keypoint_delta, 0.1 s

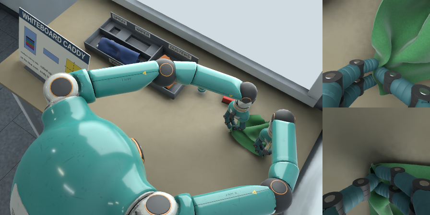R 430 1228 574, 1 100 -1, -86 1 50, 0, tips 0 -5 146, 12 7 146, -12 5 146. L 321 1228 685, 0 100 0, 61 0 -79, 0, tips 0 7 146, 12 -5 147, -12 -5 146. Base. Camera 1264, 2 85 53, 100 -3 0

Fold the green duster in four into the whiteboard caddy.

R499493501503500497496500502t500528483i500479489m500481490 L498494500500500499500500499t500472483i500520489m500519490 B500500500
